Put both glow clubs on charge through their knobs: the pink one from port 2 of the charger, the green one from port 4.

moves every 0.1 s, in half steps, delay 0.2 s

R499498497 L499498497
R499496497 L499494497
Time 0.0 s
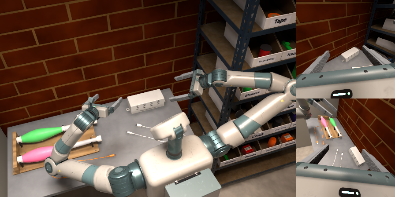C546 R528782539423556530525484595128e663750503 L444791534532534588595489470128e377838461

R499488497e499488502 L499486497e500490500
R501476498e499476502 L499476497e500480500
R501460498e499462502 L501462498e501466498
R501448496e499452502 L502450497e502454501
R501438496e497444501 L501438496e499442504
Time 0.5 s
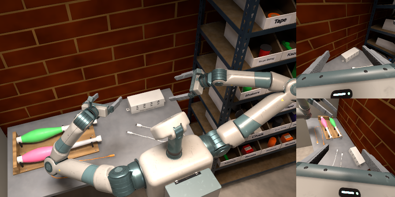C546 R528781540423556530525484595128e663749503 L444789534532534588595489470128e377836461

R501436496e497442501 L501436496e499440504
R499438497e497442501 L499436497e499442504
R499444497e499444502 L499444497e502448501
R499446497e499444502 L499446497e500450500
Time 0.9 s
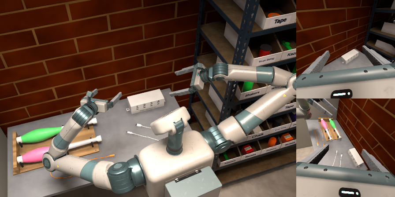C546 R528771539423556530525484595128e663740502 L444780534532534588595489470128e377827462

R499446497e499446502 L499446497e500450500
R501448496e499448502 L499446497e500450500
R502448497e499448502 L501448498e501452498
R501444498e499444502 L501444498e502448501
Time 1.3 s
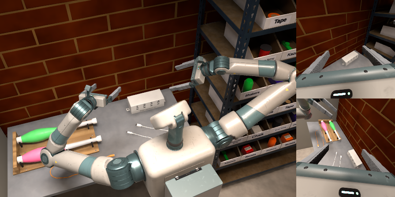C546 R528762540423556530525484595128e663731502 L444770534532534588595489470128e377817462

R499446497e498444503 L502446497e501450498
R499444497e498444503 L501444496e501450498
R501444496e499444502 L501444496e500448500
R501444496e499444502 L499444497e500448500
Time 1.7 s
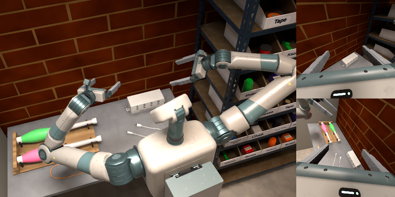C546 R528753540423556530525484595128e663722502 L444761534532534588595489470128e377808462

R499444497e499444502 L499444497e500448500
R499446497e498444503 L499446497e500450500
R499446497e499446502 L499446497e500450500
R499448497e499448502 L499448497e502452501
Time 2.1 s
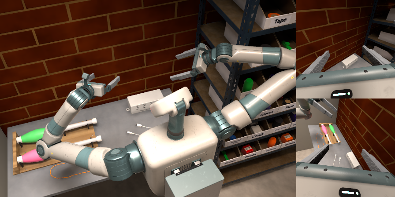C546 R528744539423556530525484595128e663713502 L444752534532534588595489470128e377799462

R501450496e499450502 L501450496e501456498
R501458496e499450504 L501458496e503462495
R502470497e499460504 L501470496e503474492
hold
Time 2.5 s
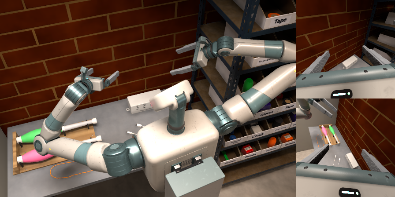C546 R528735540423556530525484595128e663705502 L444744534532534588595489470128e377791462

hold
R499496497
hold
hold
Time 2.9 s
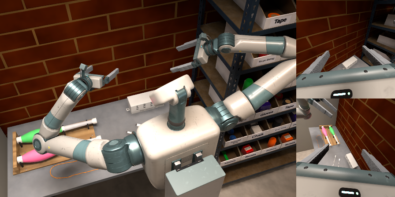C546 R528732539423556530525484595128e663700503 L444741534532534588595489470128e377788461

hold
R497476483
R492452470
R487422452 L499496497
R483402437
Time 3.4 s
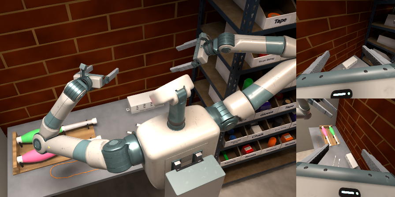C546 R528731539423556530525484595128e663699502 L444740534532534588595489470128e377787461

R481390426
R480384423
R480384423
R481384426
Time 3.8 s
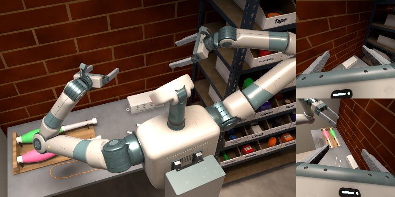C546 R526717531423556530526484595128e660691496 L444740534532534588595489470128e377787461

R481384426e468448461
R482386427e466450465
R483398433
R487416445
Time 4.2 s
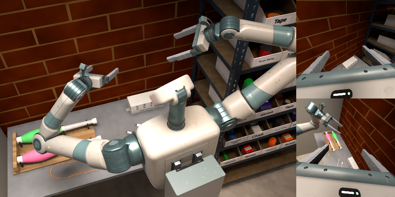C546 R522697518423556530526484595128e656681487 L444740534532534588595489470128e377787461

R492446463
hold
hold
hold
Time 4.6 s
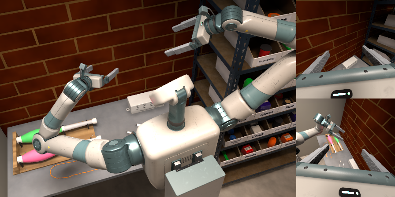C546 R520683509423557530525484595128e651674482 L443740534532534588595489470128e377787461

hold
L502498497
hold
hold
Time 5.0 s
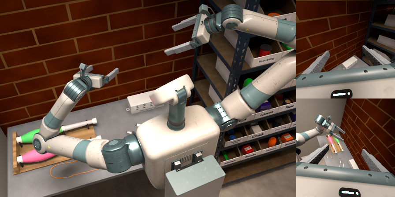C546 R520682509423556530525484595128e651674481 L443740534532534588595489470128e377787461

R502498494
R502496494
hold
hold
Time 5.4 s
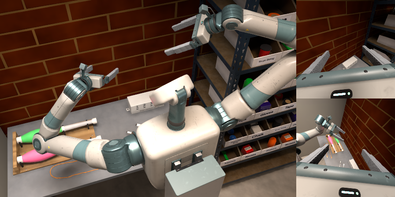C546 R520682508423556530525484595128e651674481 L444740534532534588595489470128e377787461

hold
hold
B498493497
B495480492
B491465486
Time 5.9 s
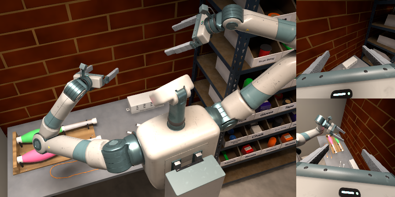C546 R520681508423556530525484595128e651674481 L444740534532534588595489470128e377787461

B487454481
B485448479
B485447478
B487451480
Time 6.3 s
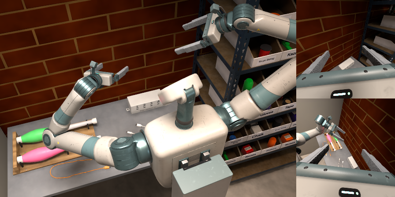C546 R535681510425557533529484594128e668675478 L460741539536534587593488466128e393787470

B490460484
B493474489
R477500496 B497489495
hold
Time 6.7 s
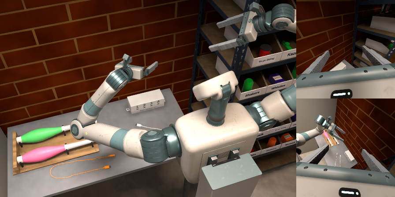C546 R567681513426556537535484593128e692674473 L493740546540534585591490461128e417787480

hold
hold
hold
hold
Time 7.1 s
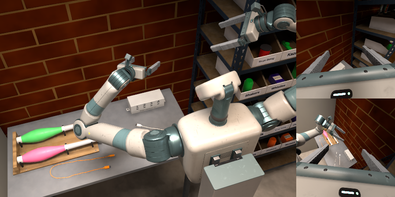C546 R566682513427557538535484592128e695674472 L493741547541534584591488460128e421787481

hold
hold
hold
hold
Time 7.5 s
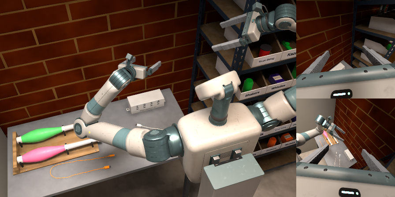C546 R568682513426556538535484592128e695674472 L495740547541534584591489460128e421787482

hold
hold
hold
hold
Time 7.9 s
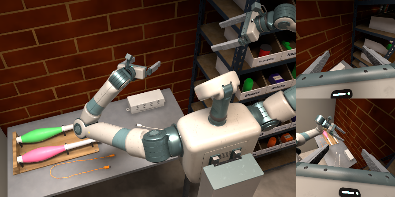C546 R567682513427556538535484592128e695674472 L494740547541534584591489460128e421787482

L504498497
L506500497500504500500
L513502493498508499500
L522502489499512497500e498506495
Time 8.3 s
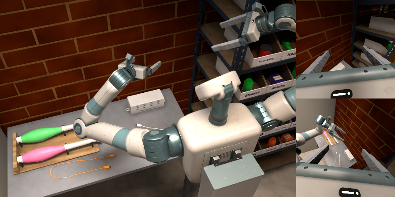C546 R568682513427556538535484592128e695674472 L495740547541534584591489460128e421787482

L531502485499516497500e498506492
L540504481498520495500e497508489
L547502476498526492500e496510486
L555502470499530490500e498512487
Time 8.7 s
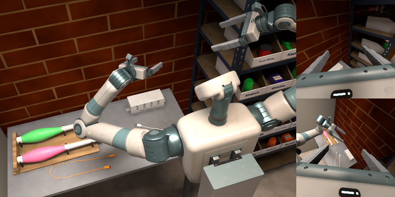C546 R568682513427556538535484592128e695674472 L498741546547534582588488455128e421788481

L560498464498534487500e498514487
L564494457498536483500e499516486
L567488452497540480500e499516486
L566482445497542476500e497518480
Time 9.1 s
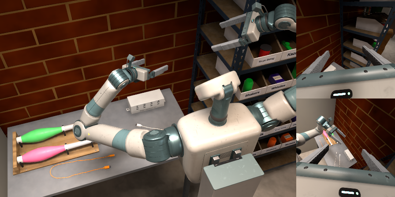C546 R568682513427556538535484592128e695674472 L506741542561532573579483441128e420789479

L564472441496542470500e495518479
L557460437497542464500e495520475
L549448435495542459500e497522476
L538436439494540451500e498522474
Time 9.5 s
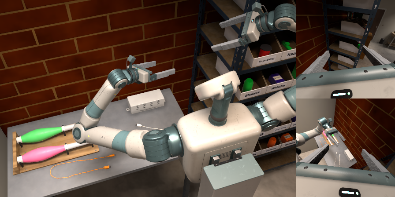C546 R568682513427556538535484592128e695674472 L518739534579525555561472425128e420791477

L522424446493536446500e496522470
L506412455489532440500e497524471
L487402470487526436500e500524475
L465398488482520431500e499524472
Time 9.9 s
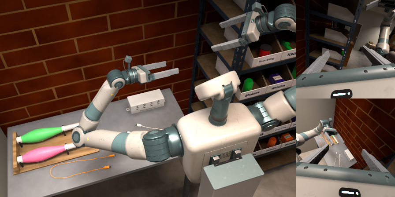C546 R568682513427556538535484592128e695674472 L525729524594503535533457416128e419794472

L444398511480514428500e498524470
L424406536475506425500e497524467
L403418561468498424500e499524468
L384436588461490424500e501524469
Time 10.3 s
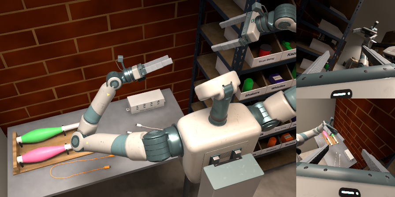C546 R568682513427556538535484592128e695674472 L519711522591465523498441419128e417798466

L369462611456482426500e500522466
L359496631448476429500e499522463
L352534647440470434500
L351576654432468441500e498518465
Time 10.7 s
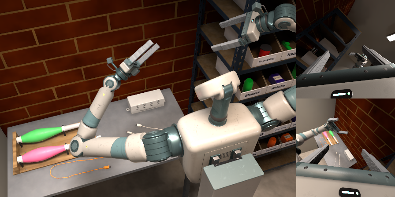C546 R568682513427556538535484592128e695674472 L502701534571440536477432431128e417800461

L353618655427466447500
L362660646420464455500e497514464
L374698632414466461500e498512465
L391730609409470467500e498512465
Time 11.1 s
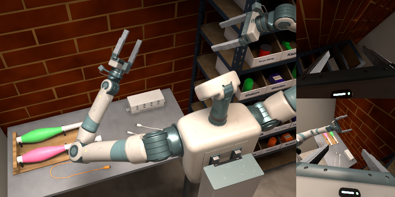C546 R568682513427556538535484592128e695674472 L477711559540439568460422453128e416803455

L409754580405474474500e497510467
L426772549402478479500e497508467
L441782513401482485500e497506467
L448782483401488490500e499508468
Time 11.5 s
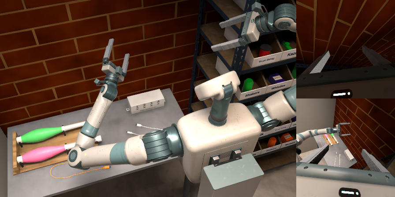C546 R567682513427556538535484592128e695674472 L457747580515475596448415486128e416806449

L449776452403492495500e501512469
L444758427406498502500e505516471
L442736405413504505500e509520471
L444714390418512504500e512524473
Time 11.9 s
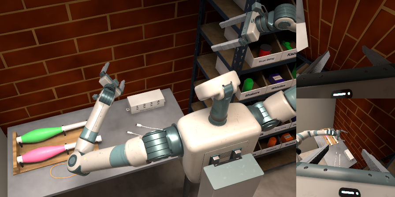C546 R568682513427556538535484592128e695674472 L446800579507536593442426533128e416808441

L449688379426518503500e515526472
L459662373433522498500e516528475
L472636371442526494500e516526475
L484614373448528490500e515524476
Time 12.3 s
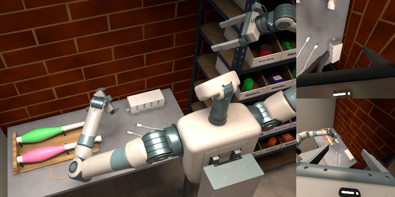C546 R567682513427556538535484592128e695674472 L437832563510570570446445563128e418811436

L494594376455530487500e516520479
L502576383461530484500e515518481
L506560392468530480500e514518483
L509546400474528481500e511516483
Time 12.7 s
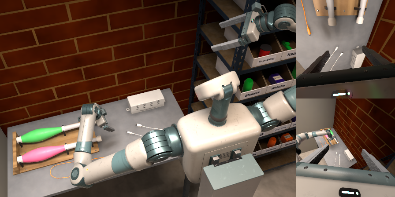C546 R567682513427556538535484592128e695674472 L434853542523587542456471585128e420816431

L509534412478526481500e510514485
L511524422483522482500e508510486
L510516435486518483500e507508488
L511512447490516485500e506506489
